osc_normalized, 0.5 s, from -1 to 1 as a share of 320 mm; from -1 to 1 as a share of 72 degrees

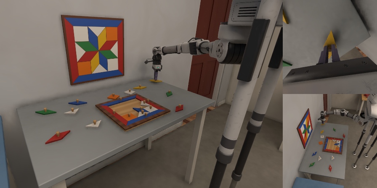R 890 -223 43, 0 0 -100, 86 -52 0, 12. Base. Camera -56 736 449, 70 -60 -38, -64 -77 3

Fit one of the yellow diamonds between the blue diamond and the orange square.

[-0.180, 0.264, 0.110, -0.006, 0.000, -0.157, 1.00, 0.000, 0.000, 0.000]
